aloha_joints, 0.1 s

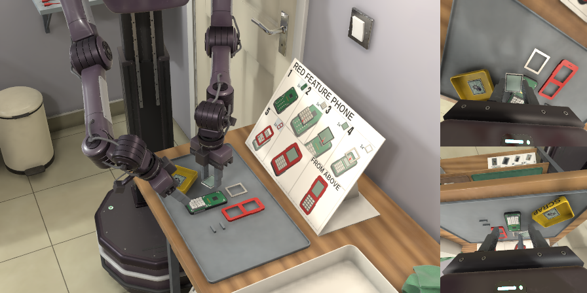R joints 40 -9 22 35 -65 -76 -47, 567 -27 76, -10 57 -82, -98 -18 0, 63. L joints 16 -5 -16 74 -17 -91 -23, 510 72 48, 0 0 -100, 84 54 0, 35. Torso joints 855. Camera 1655 -235 1083, -76 22 -61, 27 96 0
[0.274, -0.082, -0.278, 1.299, -0.298, -1.581, -0.409, 0.32, 0.693, -0.151, 0.375, 0.620, -1.139, -1.325, -0.813, 0.57, 0.855]

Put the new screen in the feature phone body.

[0.332, -0.088, -0.264, 1.221, -0.370, -1.561, -0.506, 0.29, 0.693, -0.151, 0.376, 0.619, -1.138, -1.325, -0.814, 0.57, 0.855]
